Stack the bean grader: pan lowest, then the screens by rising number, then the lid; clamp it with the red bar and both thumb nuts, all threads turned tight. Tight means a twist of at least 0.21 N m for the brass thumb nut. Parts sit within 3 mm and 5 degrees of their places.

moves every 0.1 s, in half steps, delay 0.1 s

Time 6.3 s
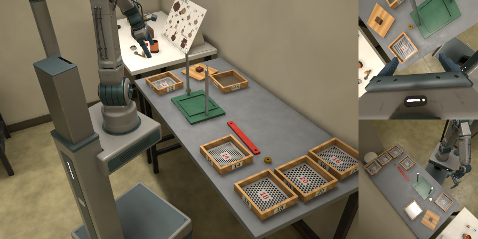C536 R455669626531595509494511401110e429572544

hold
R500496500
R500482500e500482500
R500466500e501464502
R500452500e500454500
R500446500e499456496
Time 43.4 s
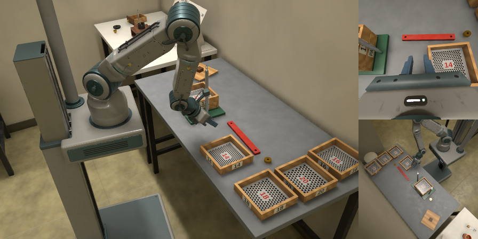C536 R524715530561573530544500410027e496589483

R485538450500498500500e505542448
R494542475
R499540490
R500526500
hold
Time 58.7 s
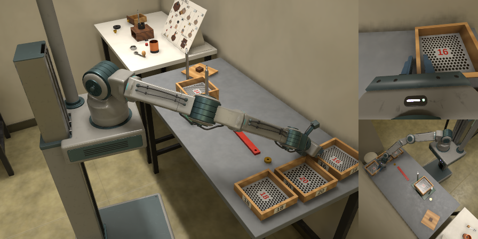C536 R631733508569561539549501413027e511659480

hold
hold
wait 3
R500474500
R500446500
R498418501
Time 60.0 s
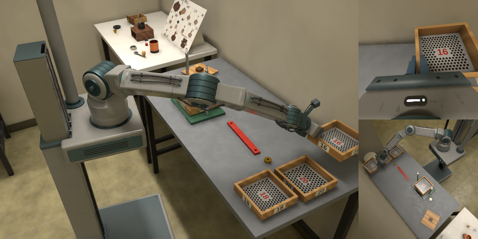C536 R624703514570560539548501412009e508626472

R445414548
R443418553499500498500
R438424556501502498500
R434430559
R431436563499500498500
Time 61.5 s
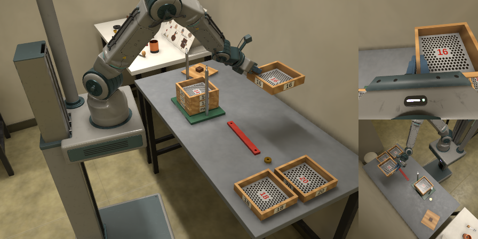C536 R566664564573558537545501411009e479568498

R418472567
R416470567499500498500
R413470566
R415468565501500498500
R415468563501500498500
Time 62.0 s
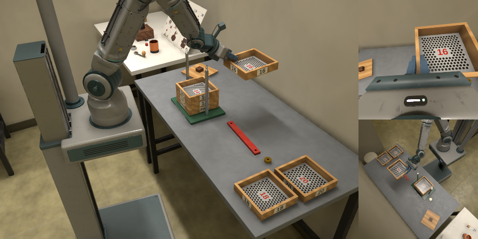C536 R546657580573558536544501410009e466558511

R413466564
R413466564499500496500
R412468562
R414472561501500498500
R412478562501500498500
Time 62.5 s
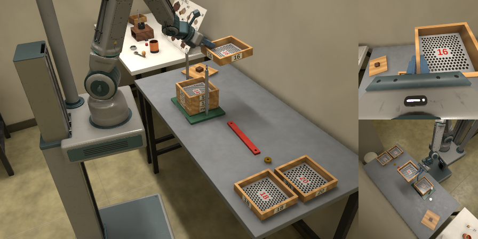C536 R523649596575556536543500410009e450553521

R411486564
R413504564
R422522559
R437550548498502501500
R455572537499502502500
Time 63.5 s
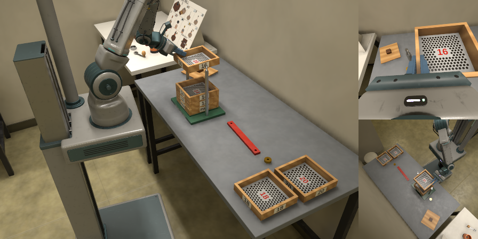C536 R496676617574559534541500409009e475573550

R502584501
R502570499
R499558498498502501500
R499544498
R500530500
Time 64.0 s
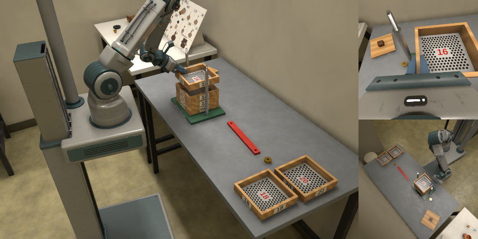C536 R497696617572561532540500408009e483587560

R500516500
hold
hold
hold
hold
R499500498
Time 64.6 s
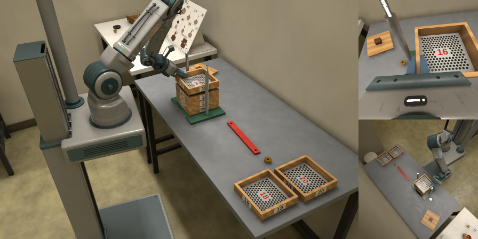C536 R497699617572561532540500408009e484589561

R500504500
R500508500
R500510500
R500510500499498498500
R500508500
R500510500
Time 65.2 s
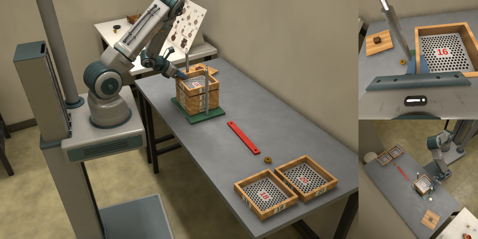C536 R497702617572561532541500409009e485592562

R500510500
R499510498
R500498500
hold
hold
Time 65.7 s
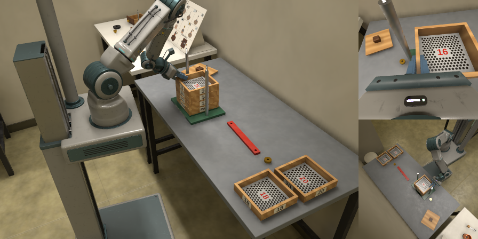C536 R497703617572561532541500409009e485593563

hold
hold
hold
R499500498500500500518
hold
hold
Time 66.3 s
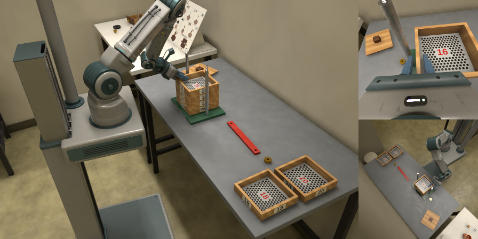C536 R497703617572561532541500409027e486593563

hold
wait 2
R500470500
R501444498
R504440480499500502500
R511456459496498507500
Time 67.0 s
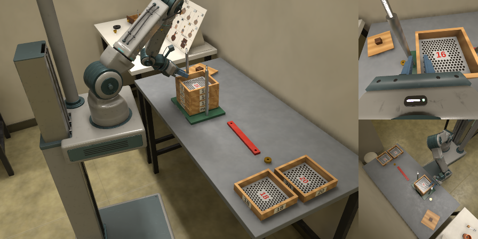C536 R497694616572561532541500409027e482585557

R521474431495498512500
R528488406494496516500
R532500392493494517500
R536504391492494515500
R542508396493494512500
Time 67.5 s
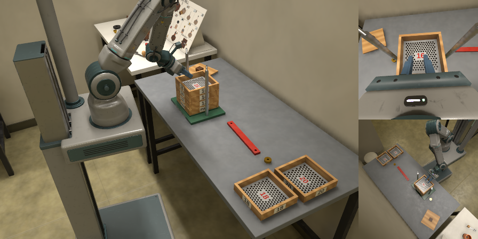C536 R503691595563571531544500410027e481572534

R546510396495496510500
R551510399496496507500
R552512401496494507500
R554512402497494505500
R554512402499496502500
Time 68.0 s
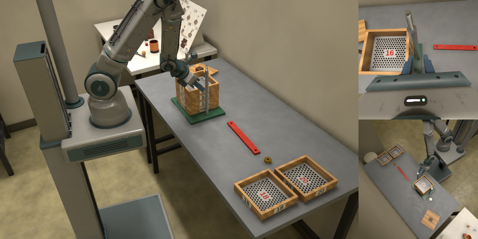C536 R516694569556577531549500413027e482569511

R554514400499498502500
R551516399500498500500
R547516398
R542516396501502498500
R539516394503504497500
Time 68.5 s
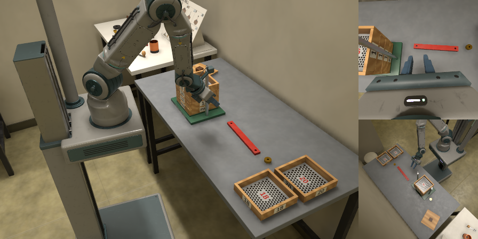C536 R530698542555577532550500414027e482573486

R535516393503504495500
R532518392503506495500
R528520393503506495500
R528522391503504495500e466542408
R528524391503504495500
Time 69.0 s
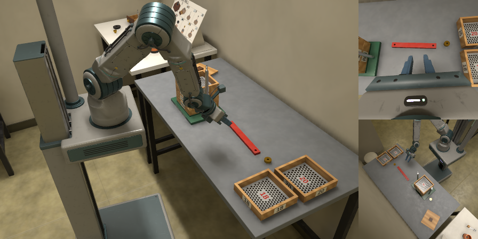C536 R539703514559574532547500411027e475583460

R528528393
R527530394
R527530394
R525532396500502500500
R523534403
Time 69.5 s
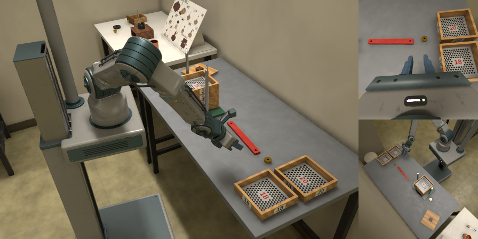C536 R546710485561573531545501411027e464599438

R520536413
R517540430
R512544450
R507544475
R502538491
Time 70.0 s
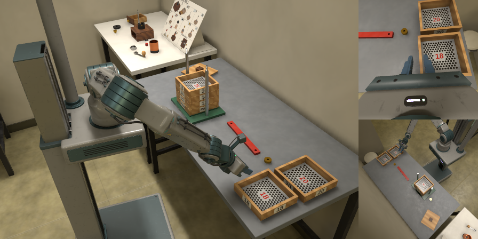C536 R551721467561573531545501411027e457615427

R500522500
R501508502
hold
hold
R498502501
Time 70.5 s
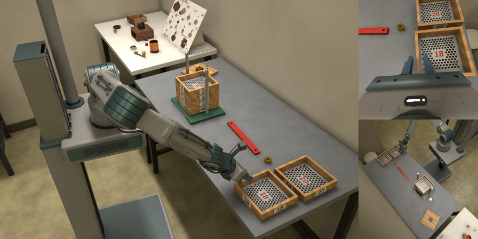C536 R551725466561573531545501410027e458618427

R499506502
R499510504
R501512502
R501512502
R500512500
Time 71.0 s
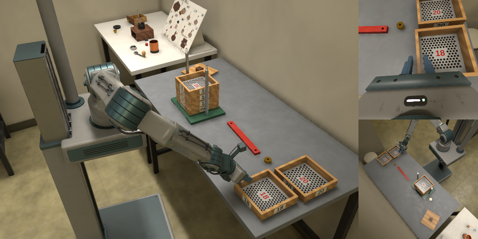C536 R551727467561573531545501410027e459619427

R500512500
R500510500
R501510502
R500512500
R500512500
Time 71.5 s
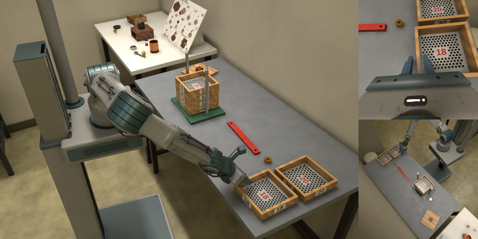C536 R551730467561573531545500410027e460622427

R500512500
R500512500
R500512500
R500508500
hold
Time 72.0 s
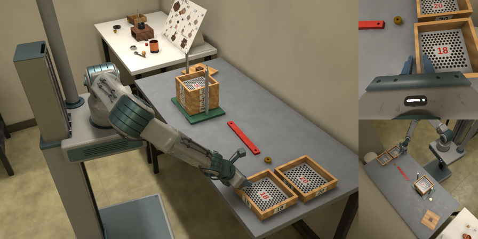C536 R551733467561573531545501410027e461624426

hold
hold
R500500500500500500472
hold
hold
hold
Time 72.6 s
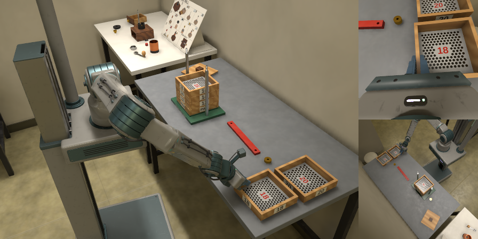C536 R551733467561573531545501410009e461625426

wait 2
R500474500
R498448501
R495432510498502501500
R489432526497506505500
R481438554495512510500e551376581
R469446576494518514500e574360622
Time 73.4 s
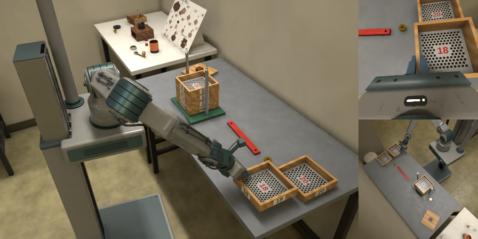C536 R549720470560575528541501409009e464604436

R463450591493522517500e576368648
R459454592493522519500e560384657
R457456592493522519500e542402659
R457458594493522519500
R455458595495518518500
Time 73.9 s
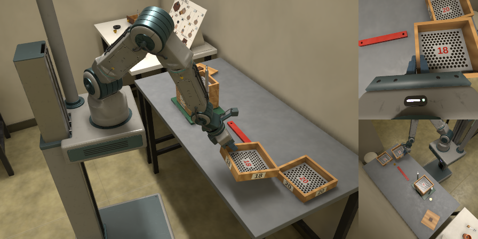C536 R539708494551585513522501402009e478575475

R452458596495512518500e484438628
R447458593496506516500e471446619
R445458594498502513500e460450618
R445460594497498511500e449456614
R444460590497494511500
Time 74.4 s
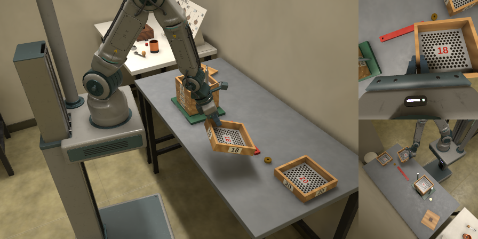C536 R525697519539592506513501401009e469560507

R450466576498490509500
R460472560498490507500
R465478550497490505500
R464476553499488504500
R460476554499488502500
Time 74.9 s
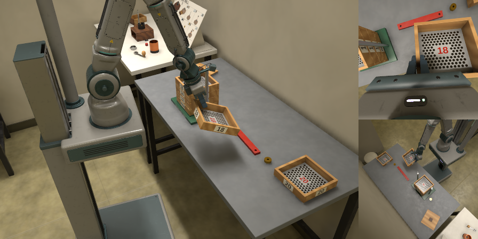C536 R513689536531595508521501402009e455554525

R458476554499486502500
R455476558499484502500
R452476563499484502500
R451476567499484502500
R453480564498486501500
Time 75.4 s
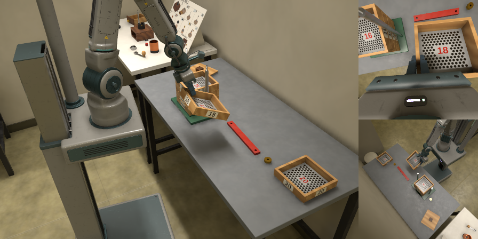C536 R501683552527596511534501406009e439552532

R457484559499488498500
R460486556501490498500
R461488558501490498500
R456490563501490496500
R453492566502492493500
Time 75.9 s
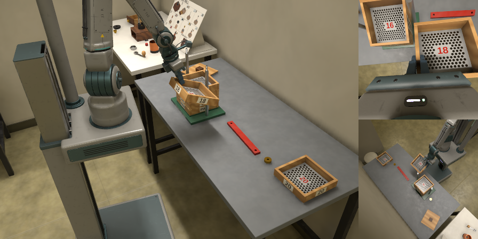C536 R490679567527595514543501410009e427551536

R447498574505494488500
R442504586506496486500
R443512596509500481500
R451518600511502476500
R473518596511504476500
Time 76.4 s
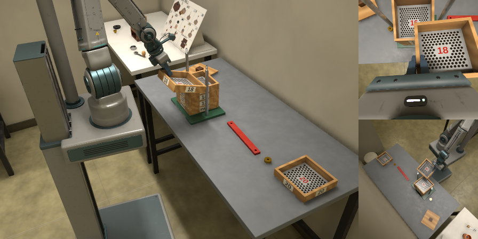C536 R476680589539590520545501411009e407558551

R497514589511504476500
R532510578510504478500e505534559
R564508566509504481500e557520552
R585506552506504484500e587512541
R585504541506504486500e591510533
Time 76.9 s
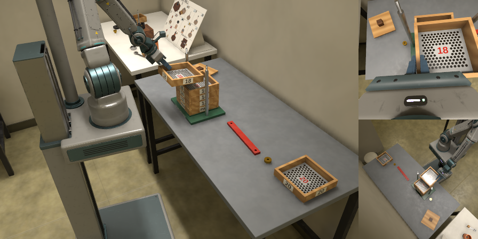C536 R482684611556579526542500409009e411565566

R574510530505502490500e581514528
R557520523504500493500e573518526
R538526514502500493500e560518519
R516528506e548514515
R502520499e530510508
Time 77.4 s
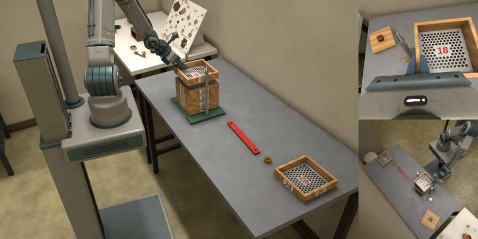C536 R497689617562573528540500408009e429570572

R499508498e513504502
hold
hold
hold
R502504499
